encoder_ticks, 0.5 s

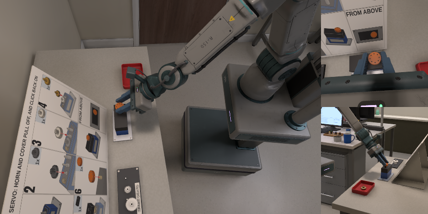R joints -24 24 0 118 -118 13 -50, 614 202 102, 71 11 -70, 15 -99 0, 29. Torso joints 424. Camera 512 528 688, -5 -50 -87, -99 -5 9
1775,2316,2050,3389,707,2191,1473,29,424

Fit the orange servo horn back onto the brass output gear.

1798,2328,2077,3391,668,2207,1508,19,424
